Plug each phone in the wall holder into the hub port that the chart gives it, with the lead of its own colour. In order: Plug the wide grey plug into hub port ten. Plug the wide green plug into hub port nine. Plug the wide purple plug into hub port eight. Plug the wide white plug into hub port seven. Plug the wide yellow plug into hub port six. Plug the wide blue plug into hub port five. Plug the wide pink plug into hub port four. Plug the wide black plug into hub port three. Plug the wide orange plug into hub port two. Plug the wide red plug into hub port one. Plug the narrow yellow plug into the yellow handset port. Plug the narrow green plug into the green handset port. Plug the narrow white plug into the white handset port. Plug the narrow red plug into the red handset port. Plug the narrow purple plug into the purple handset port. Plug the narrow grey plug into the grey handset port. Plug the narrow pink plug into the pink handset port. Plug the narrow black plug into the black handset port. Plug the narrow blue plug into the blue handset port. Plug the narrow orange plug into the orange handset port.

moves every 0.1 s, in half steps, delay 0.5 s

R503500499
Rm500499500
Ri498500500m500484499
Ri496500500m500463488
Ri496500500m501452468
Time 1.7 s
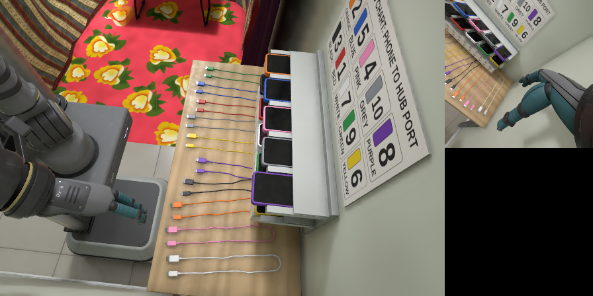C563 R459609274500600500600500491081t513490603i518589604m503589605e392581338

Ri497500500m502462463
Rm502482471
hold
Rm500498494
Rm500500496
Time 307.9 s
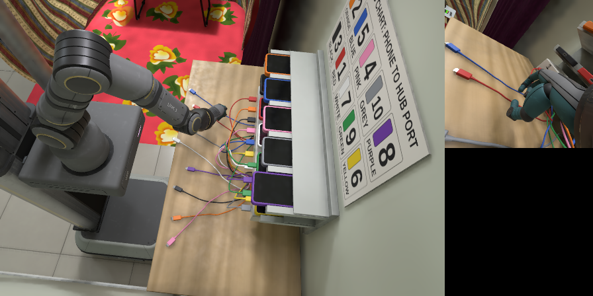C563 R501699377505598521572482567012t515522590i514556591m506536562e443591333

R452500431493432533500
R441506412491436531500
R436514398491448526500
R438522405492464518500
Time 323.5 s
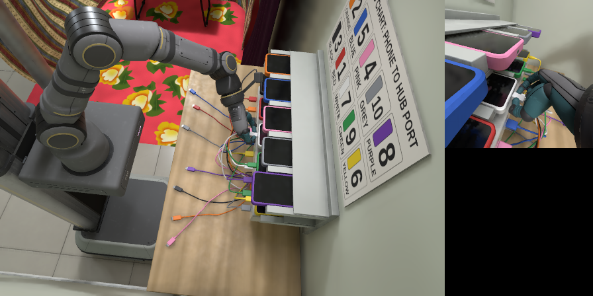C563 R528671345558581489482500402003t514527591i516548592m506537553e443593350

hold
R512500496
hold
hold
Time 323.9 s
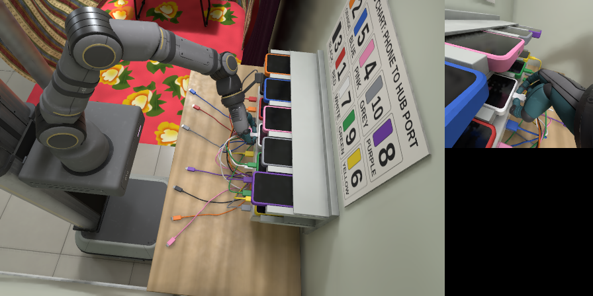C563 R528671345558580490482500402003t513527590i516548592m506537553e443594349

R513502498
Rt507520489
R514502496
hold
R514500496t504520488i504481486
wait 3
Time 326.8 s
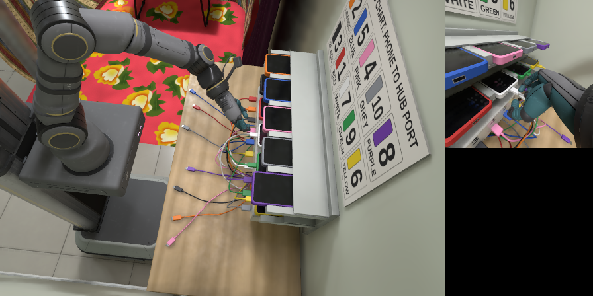C563 R523665354563578503517491402011t514523590i514557592m505537562e432587347

R481524525498440495500
R481520525498442495500
R481520525498442495500
R479518524499442497500
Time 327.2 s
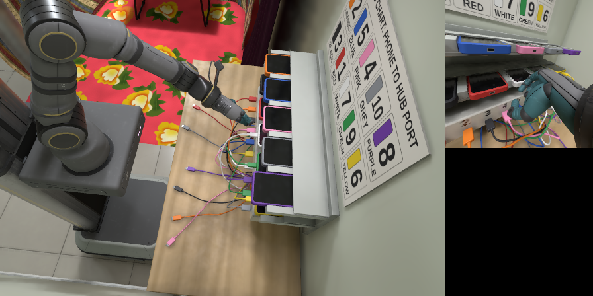C563 R523670361562575524555481418011t514523590i514557592m505537562e429585346

R478518526498440499500
R476518528497438501500
R475518529497436501500
R472518531497434503500
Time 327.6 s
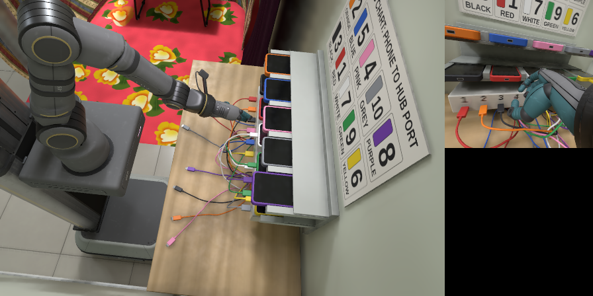C563 R520674367553574542579477443011t514523590i514557592m505537562e429585343

R469518534496430507500
R469518536493428508500
R464520536490426509500
R462520538486424510500
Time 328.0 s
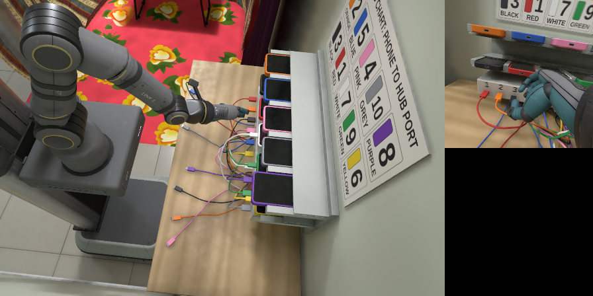C563 R516677372537574556593475472011t514523590i514557592m505537562e431586340

R457522538484424509500
R451526538480424510500
R443534537478424507500
R435544535477428507500
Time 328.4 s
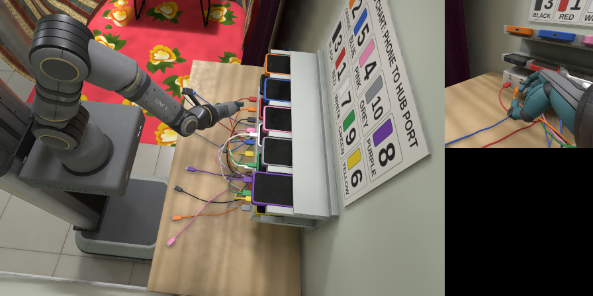C563 R510680378511577563597478510011t514523590i514557592m505537562e436588336

R430560531480438504500
R430574526484454503500
R444576521489472501500
R462568512
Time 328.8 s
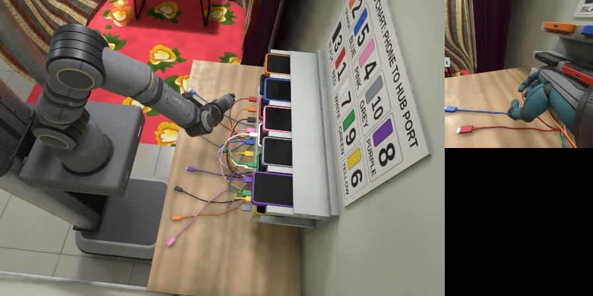C563 R502684385481581555585486551011t514523590i514557592m505537562e441591335

R481544506
R493522502
hold
hold
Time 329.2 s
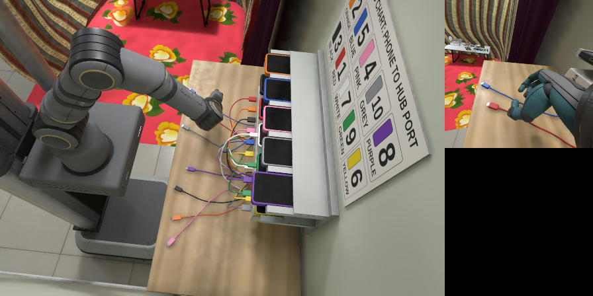C563 R490693390462586534561496579011t514523590i514557592m505537562e447595338

hold
R492506510500502500500
R483516519500504500500
R481528523
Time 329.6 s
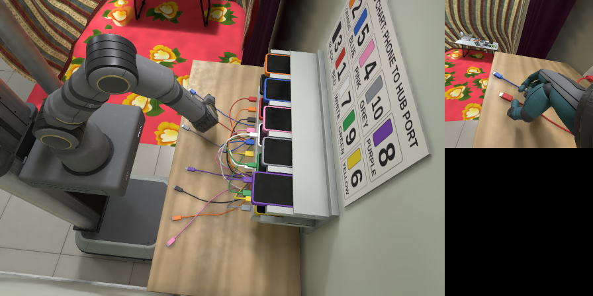C563 R486702392460587529556498583011t514523590i514557592m505537562e451599339

R486534516500504500500
R493532508
R497526503500502500500
R498516499
hold
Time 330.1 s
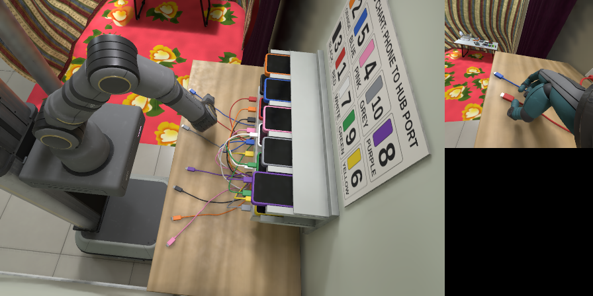C563 R485703393460587530557498582011t514523590i514557592m505537562e452599339

hold
Rt500499501
Ri500499500
hold
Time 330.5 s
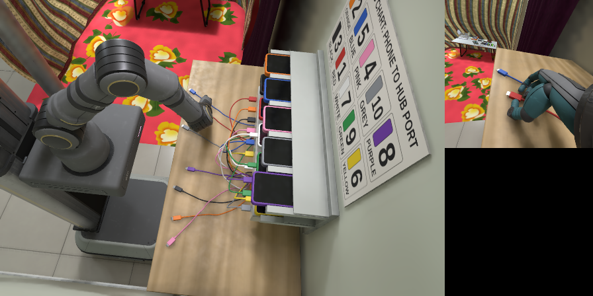C563 R483709395460587530558498581011t514523590i514557592m505537562e455602340

hold
R498504499t500504501i500495500
hold
R498502499i501495500
R500498500i501495500
R500492500i501495500
R500488500t499502500i500495500
R501480498t500500499i500499499
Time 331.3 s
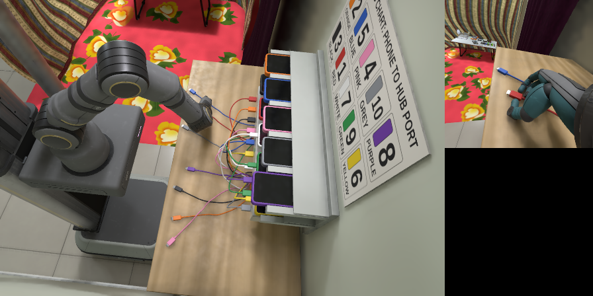C563 R483709395461587530558498581009t515524590i515554592m505537562e455602340

R501476498t500503497i500497497m500500498
R501472498t501504497i501496497m500500497
R500474500t500502499i500498499
R501480498t501503499i501497499m500500497
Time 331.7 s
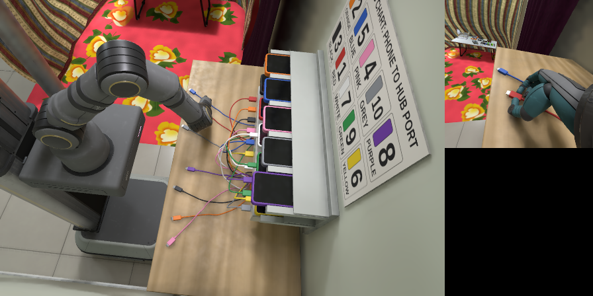C563 R483709395460587530558498581004t515526591i516549592m505537562e455602340

Rm500500497
hold
hold
Rm500500498
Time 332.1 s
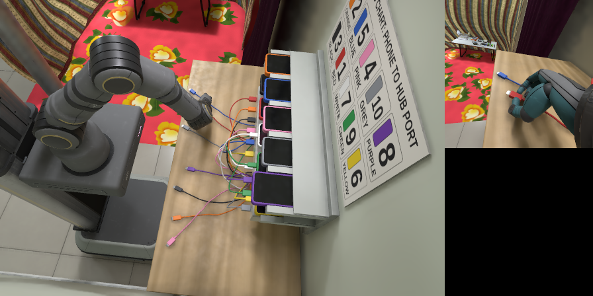C563 R483705395461587530559498581003t515527589i515549591m505537560e453600340

hold
hold
R504476499
R513454500502504501500
R528434499504520499500
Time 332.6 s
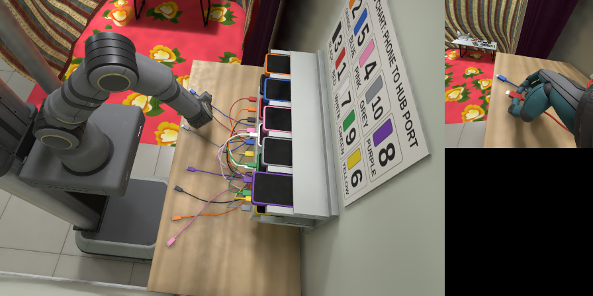C563 R483703395460587530558498581003t515527590i516548591m505537556e451598340

R543428498508540501500
R554436495511556499500
R558448490513566498500
R554462485514568496500t500504499i500496498
R546472482512568496500
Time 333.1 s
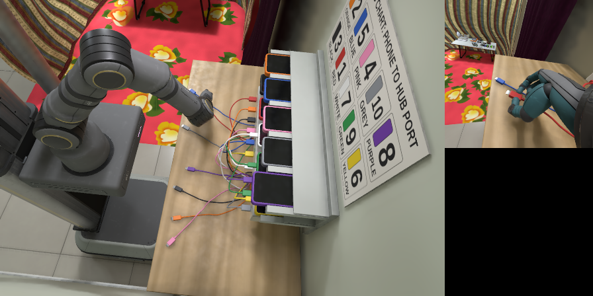C563 R484699395461587531559498580003t515527590i516548591m505537555e449597340

R539482480510564497500i500495498m500501499
R534488480508562496500t501505499m500501498
R531490479507558498500t501506498i501494497
R526492479505556498500t501507497
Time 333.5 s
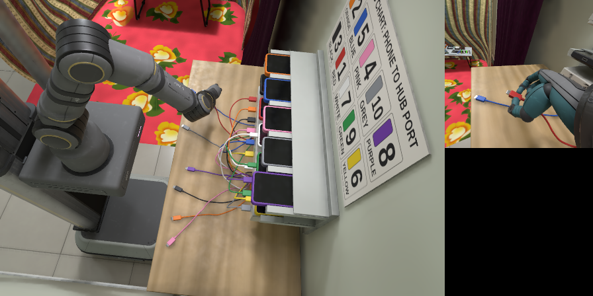C563 R493689395474584547581493558003t515527590i516548591m505537555e442591339

R524492479505556498500t501508497i502493496
R522494480503556497500
R521492482503554497500i501492496
R521492482503554499500
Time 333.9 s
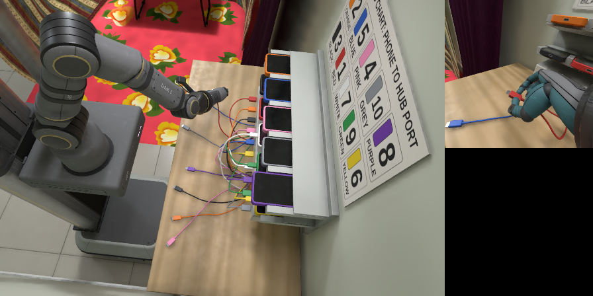C563 R500686393495582557596489525004t515527590i515548592m505538554e437588339

R521492482503554499500
R519492481503554499500
R519492481502554501500
R519490481502556501500
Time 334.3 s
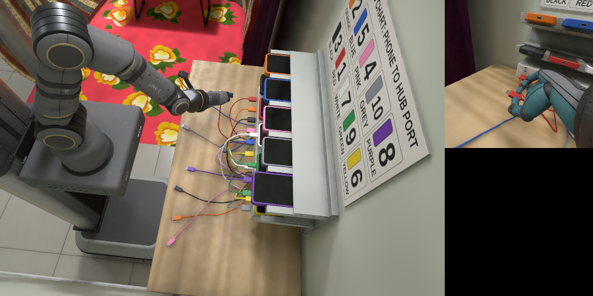C563 R504684389514580558599487493003t516527590i517548592m505538553e433587343

R521488482502558501500
R521488482502560501500
R522486480503564503500
R520486479504568506500
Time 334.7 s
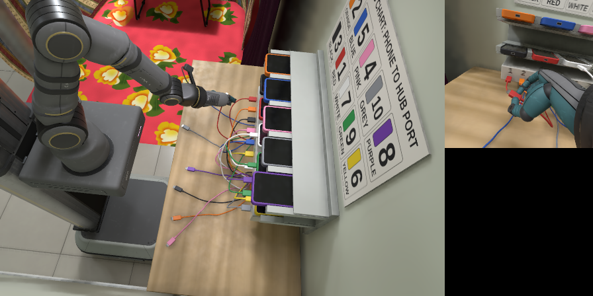C563 R508683386532579552592487464003t516527591i515548592m505538553e431586347

R518482479504570506500
R519482477504572506500
R517482476507572504500
R515482475507572504500
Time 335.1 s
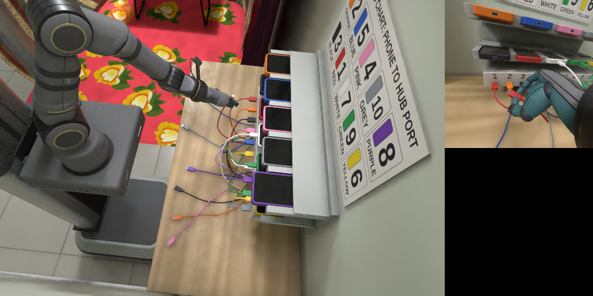C563 R512681383547579540576488436003t516527591i515548592m505538553e430587352

R513480475507572504500
R512478472507570504500
R513476469508564503500
R518476466508556503500
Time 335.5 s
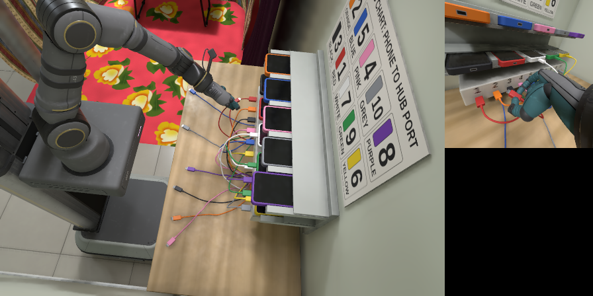C563 R516678379557579522545491411003t516527591i515548592m505538553e432589356

R531478471506538502500
R542486476t499506497i501495497m500500499
R534492486t500504498i501496498
Rm500500501
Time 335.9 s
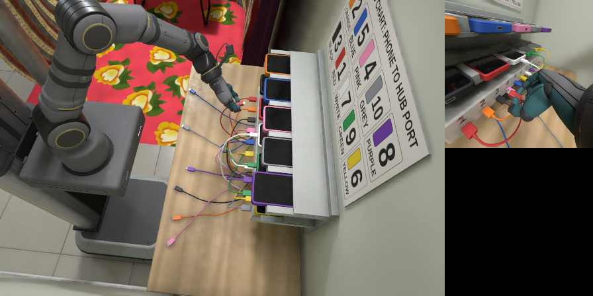C563 R518675374560580501507496400003t516527591i515548592m505538553e437593359

R508498496
hold
hold
hold
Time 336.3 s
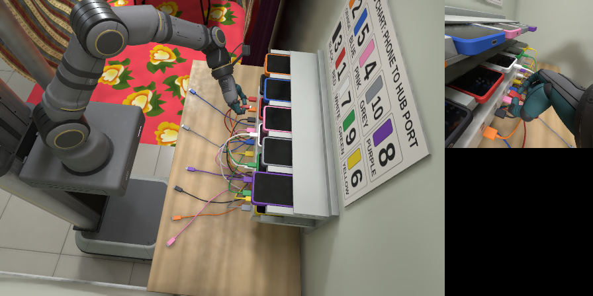C563 R523672370558581491485499401003t515527591i515548592m505538553e442596360

hold
R503502497
R508504496
R513506494
R515504494
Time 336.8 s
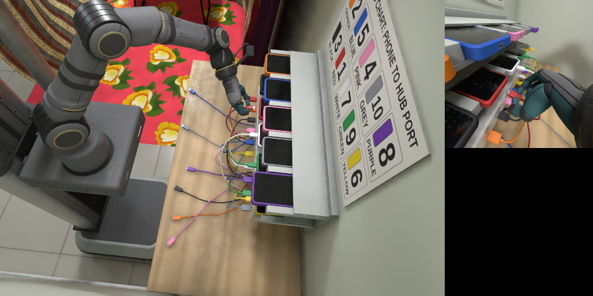C563 R524672369558581491486499401004t515527590i516548592m505538554e443597360

hold
hold
hold
R501500498
hold
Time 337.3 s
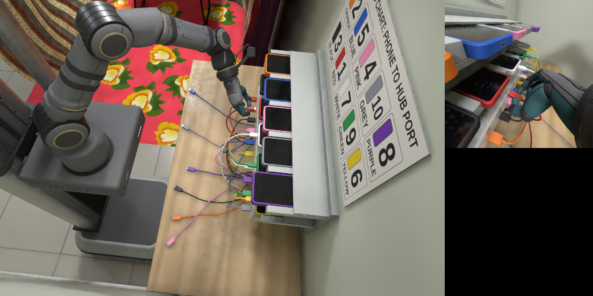C563 R526672369558581491486499401004t515527590i516548592m505538554e444598360

hold
R503500499
hold
R505500498
R508500496
R508496496
R507492498
R507490498
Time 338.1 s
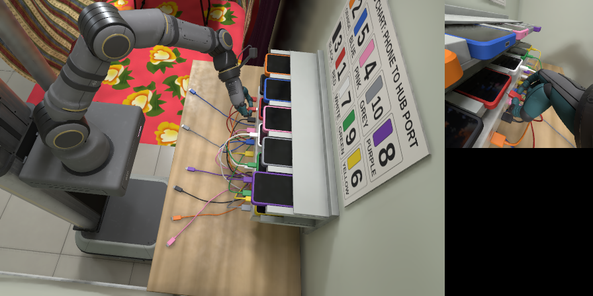C563 R527673368559581491486499401004t515527590i516548592m505538554e445599360

R508490496t501506498i501494497
Rm500500499
R507496498t501507497i501493496
Rt502508497i501492496
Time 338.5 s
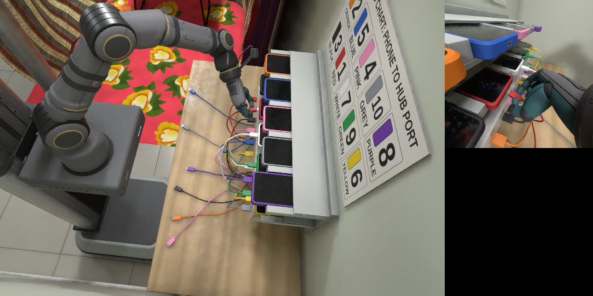C563 R527673368558581491486499401004t515527590i516548592m505538554e445599360

hold
hold
R501498498
R494500498
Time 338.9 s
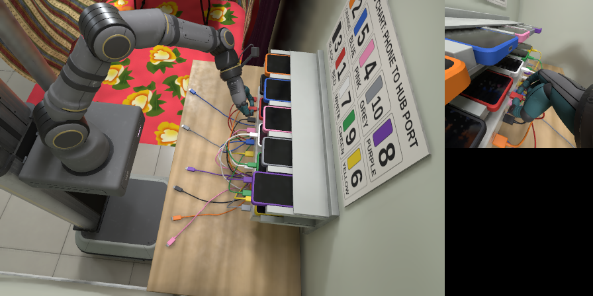C563 R528672368558581491486499401004t514527590i516548592m505538554e445599360

R487500500
R485500501t502507497i501493496
R487500500t501505498i501495497
Rt501504499i501496498
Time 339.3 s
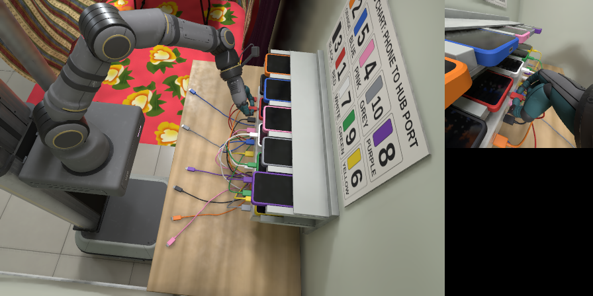C563 R528671368558581491486499401003t514527590i515548592m505538553e445599360

Rm500500501
hold
hold
R501498498
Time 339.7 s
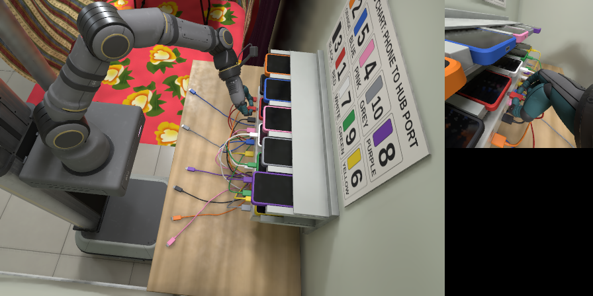C563 R527671369559580491486499401004t515527590i515548592m505538553e444598360

R503498499
R507500498
R509500499
hold
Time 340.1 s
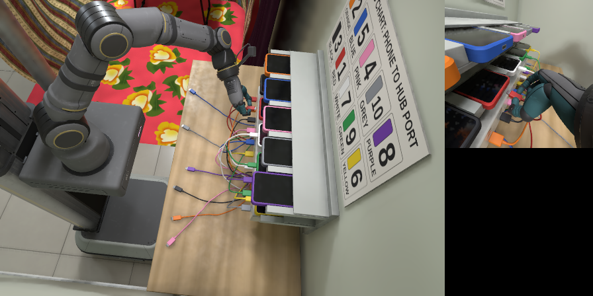C563 R526672369558581491486499401004t515527591i516548592m505538554e444598360

hold
hold
hold
hold
R503502497
